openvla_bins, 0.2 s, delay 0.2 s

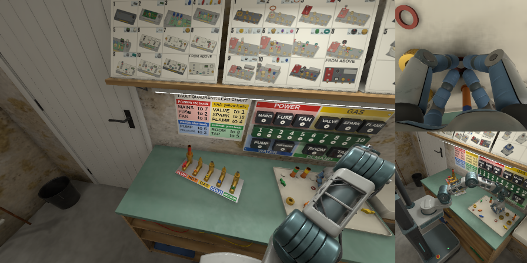R 688 310 762, 0 79 61, -39 -56 73, 16, tips 0 -18 157, 17 0 157, 0 17 157, -17 0 157. Base. Camera 736, 0 -79 -61

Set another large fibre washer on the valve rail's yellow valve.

128 128 128 128 128 128 6 128 130 128 126 128 128 128 127 128 129 128 128 128 128 128
